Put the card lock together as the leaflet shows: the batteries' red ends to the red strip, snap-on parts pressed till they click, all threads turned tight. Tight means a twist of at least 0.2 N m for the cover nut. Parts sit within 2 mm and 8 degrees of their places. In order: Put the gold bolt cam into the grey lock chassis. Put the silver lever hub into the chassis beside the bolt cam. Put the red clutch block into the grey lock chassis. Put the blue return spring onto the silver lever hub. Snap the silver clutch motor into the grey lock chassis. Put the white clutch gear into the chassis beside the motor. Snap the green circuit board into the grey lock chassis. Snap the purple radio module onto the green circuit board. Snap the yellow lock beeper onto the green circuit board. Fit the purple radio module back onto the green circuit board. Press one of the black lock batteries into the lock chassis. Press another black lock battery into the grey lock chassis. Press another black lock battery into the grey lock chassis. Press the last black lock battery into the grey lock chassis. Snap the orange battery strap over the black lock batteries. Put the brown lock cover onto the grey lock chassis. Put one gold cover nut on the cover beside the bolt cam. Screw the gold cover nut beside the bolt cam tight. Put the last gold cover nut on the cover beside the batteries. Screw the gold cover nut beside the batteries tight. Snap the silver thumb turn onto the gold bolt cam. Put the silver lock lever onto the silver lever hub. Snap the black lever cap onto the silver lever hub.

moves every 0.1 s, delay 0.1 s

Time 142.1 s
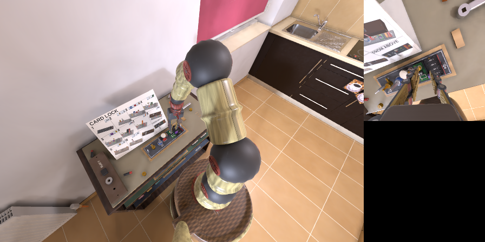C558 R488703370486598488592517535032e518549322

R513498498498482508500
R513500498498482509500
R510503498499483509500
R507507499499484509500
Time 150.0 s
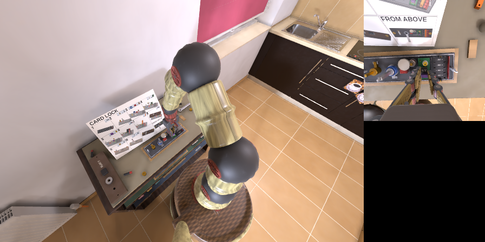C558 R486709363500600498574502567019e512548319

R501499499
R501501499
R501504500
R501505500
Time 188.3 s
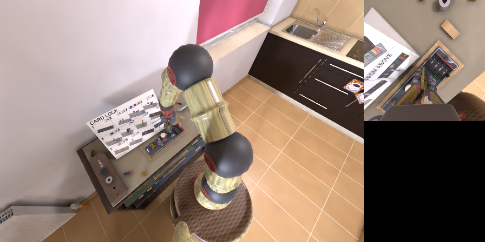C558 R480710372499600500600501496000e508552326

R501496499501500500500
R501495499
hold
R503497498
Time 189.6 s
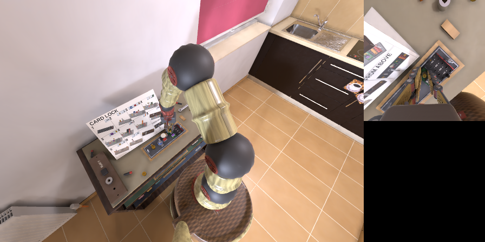C558 R482710370499600500600501496019e509551323

hold
R501499499500500500481
hold
R501499500
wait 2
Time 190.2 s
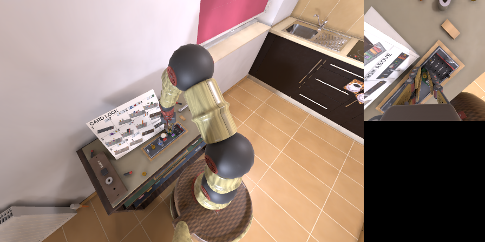C558 R482711370500600500600500496019e509551323

hold
hold
hold
hold
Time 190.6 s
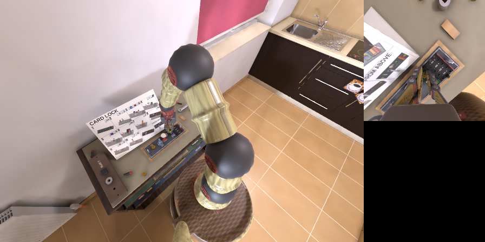C558 R482711370500600500600500496011e509551323

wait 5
R501498499
hold
hold
hold
R501497499
hold
hold
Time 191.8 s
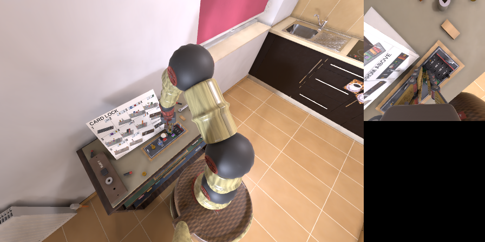C558 R482711370499600500600501496010e509551323

hold
R501497499500500500510
R501497499499500500508
hold
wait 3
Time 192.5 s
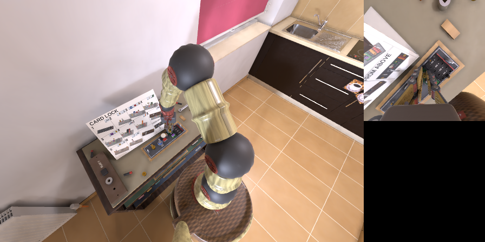C558 R482710370500600500600500496012e509551323

R501499500
hold
hold
hold
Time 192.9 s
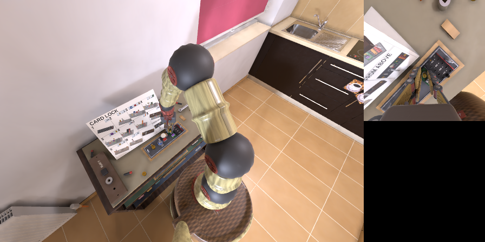C558 R482710370500600499600500496018e509551323

R502493499501498500509
R502488498501495500500
R503486496500490500500
R505489493500485500500
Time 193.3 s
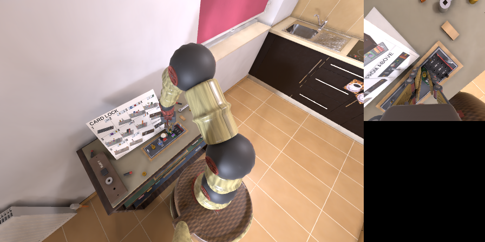C558 R482708370500600500600500499018e510550321

R506492492500482500500
R506494491500482500500
R507495490499482500500
R507496490500482500500
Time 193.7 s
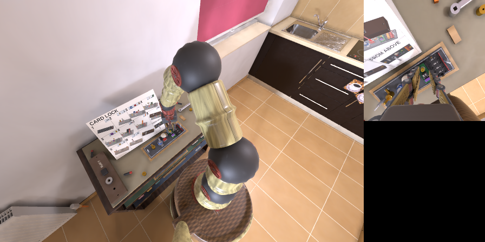C558 R483705367500600500598500522027e512547318

R507497490500482500500
R507498489500482500500
R507500490500483500500
R507502491500483500500
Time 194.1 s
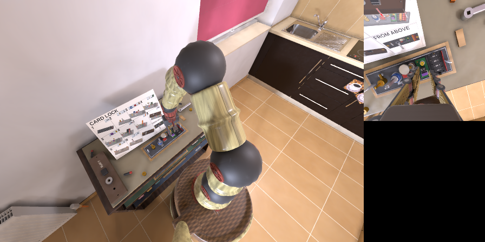C558 R486704364500600500590500543027e513546316

R506505493500483500500
R503507496500484500500
R502505498500490500500
hold
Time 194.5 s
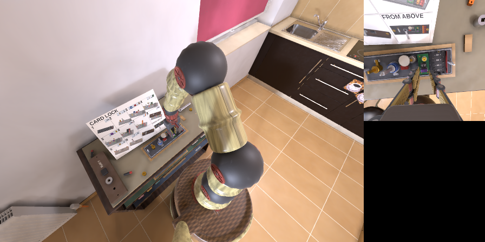C558 R488707361500600500576500565027e513546316

hold
hold
R501502500
R501505500
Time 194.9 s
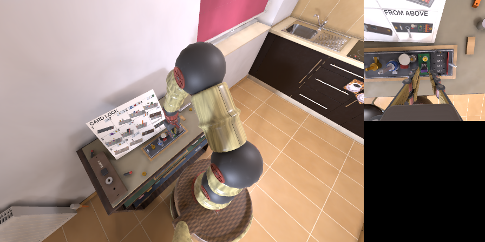C558 R488707360500600500573500568027e513546316

R501507500499501500500
R501506500
hold
hold
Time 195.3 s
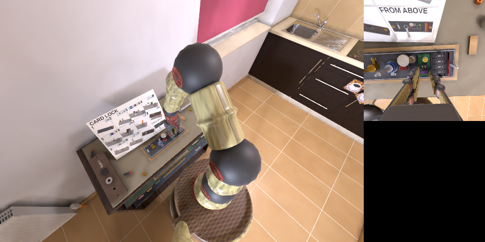C558 R488710361500600499574501567027e512548318

R501498499
hold
hold
R501499500500500500483
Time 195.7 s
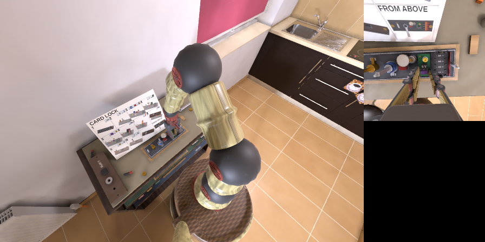C558 R488710360500600499574501567027e512548318

hold
hold
hold
hold
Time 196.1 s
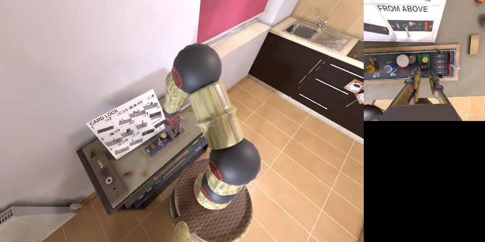C558 R488711360500600499574500567020e512548319

hold
hold
hold
hold
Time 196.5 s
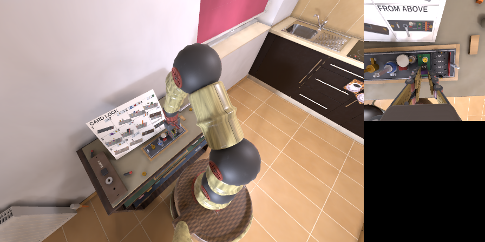C558 R488711360500600499574500567019e512548319

hold
R501488500500501501500
R501477501499504502500
R502472507496509504500
R504475513493514506500
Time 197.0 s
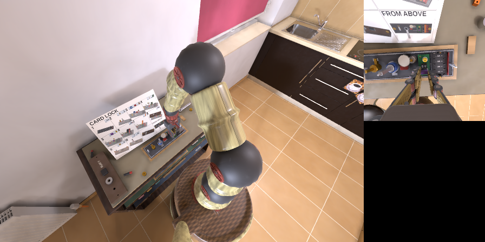C558 R488708360499600499575501566019e514546315

R504483523491517507500
R505490528491517507500
R506496530491517506500
R508499529490517505500
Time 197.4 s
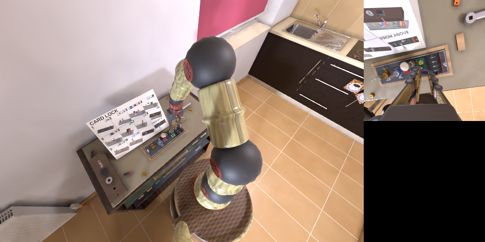C558 R488699369489599489587515547019e519546320

R509500528490517505500
R510500528490517505500
R511501527490517504500
R512502527489516504500
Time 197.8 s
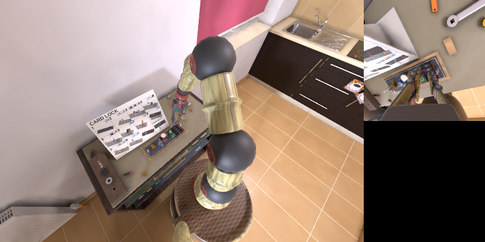C558 R491700380478595479594526522019e523551332

R512502528489516504500
R512502528488516503500
R512502527488516502500
R512502526488515502500
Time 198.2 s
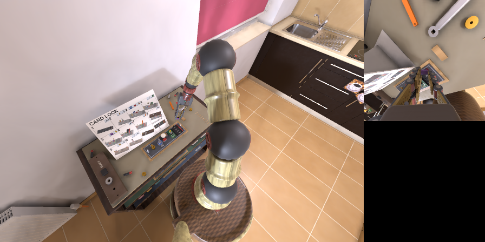C558 R496701392468590469595532495019e528560344

R512502526487515502500
R512502526486515502500
R512502526486514501500
R512502526486514501500
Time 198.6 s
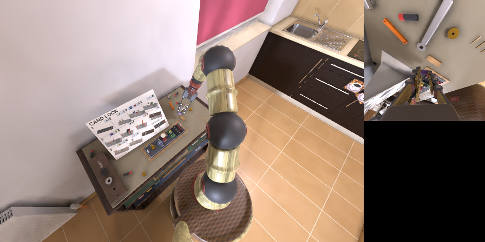C558 R501702403458582461590531470019e534571356

R512501526486513500500
R512502526485513500500
R512503526485513500500
R512504526484513500500
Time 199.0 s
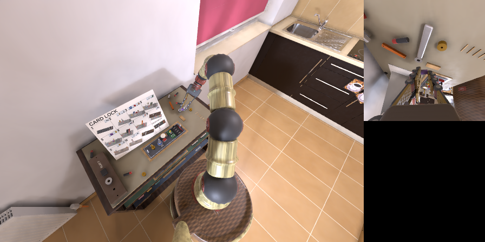C558 R505704414450573453582522448019e540585366

R512504525484512499500
R511505524484511499500
R508507518487509499500
R505508511490506500500
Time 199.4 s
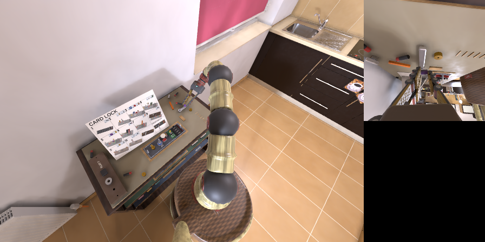C558 R510706425443562446572507431019e545603375

R502505505495504500500
R500502501
hold
hold
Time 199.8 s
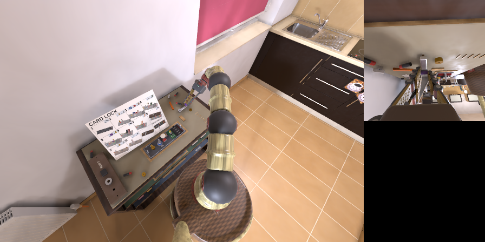C558 R512709429439557444568500426019e547613377

hold
hold
R499498498
R498498498
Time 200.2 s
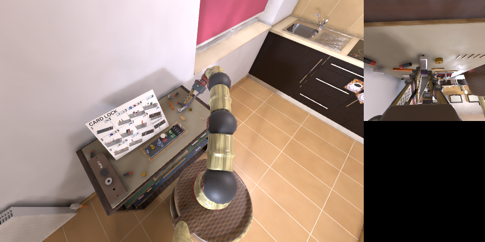C558 R512709429439557445568501426019e547613378

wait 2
R500498498
hold
R500499498
R499502499
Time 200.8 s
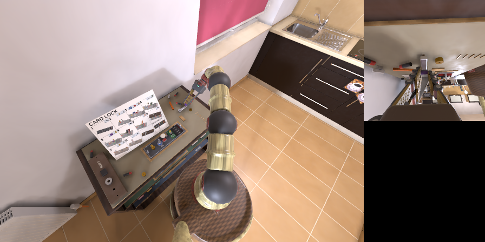C558 R511709429439557445568501426019e547613378

R499504499
R499505498
R499503498500500500500
R500502498
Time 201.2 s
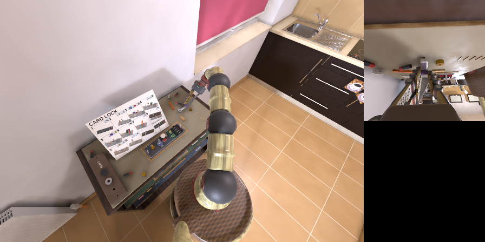C558 R511711429439557444568500426019e547615378

R500503498
hold
hold
R499501498
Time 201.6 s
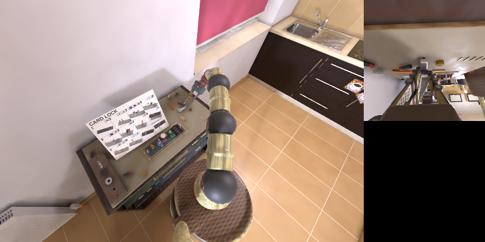C558 R511711430439556444568501426019e547616379

R499499498
hold
hold
R500498498500500499510
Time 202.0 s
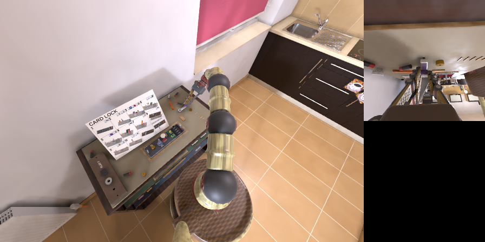C558 R511711429439557444568500426019e547615378

R500498498500500499509
hold
R499499498501500500500
hold
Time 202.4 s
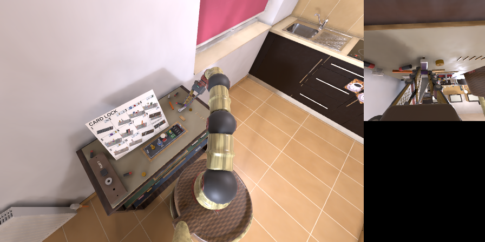C558 R511711429440557444568500426020e547615378

hold
R500497498
hold
hold
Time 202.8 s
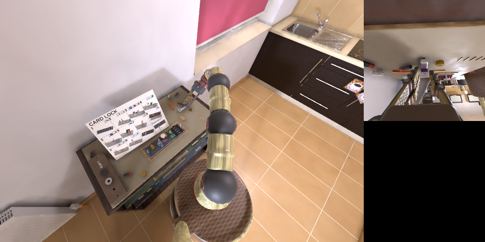C558 R511711429440557444568500427028e547615378

hold
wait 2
R499497498505500495506
R498496497510500489500
R496494497513500486500
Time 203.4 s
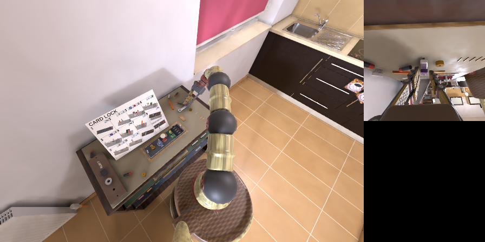C558 R511711428441559445568500426028e546613377

R497495496513500485500
R498496497513500485500
R498496497514500485500
R498497497513500486500
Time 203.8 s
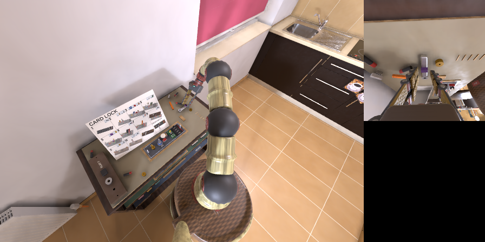C558 R510710428456581460568500426034e541594371

R497496496513499486500
R497497496513499485500
R497498496513500485500
R497498496513500485500
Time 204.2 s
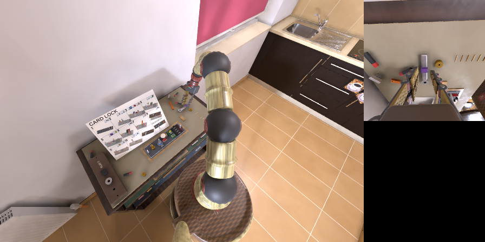C558 R509710427474594476568500427034e534579363

R498498497513500485500
R497498497513500485500
R497499496513500486500
R497499496513500486500
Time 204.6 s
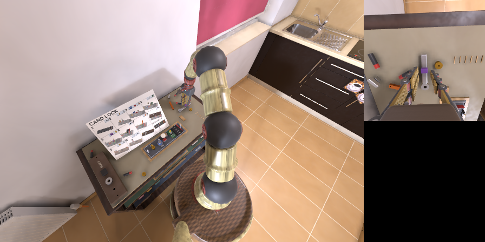C558 R509710427491599492568500427034e527570355

R498499496513500485500
R497499497513500485500
R497500497513500485500
R498500497513500485500
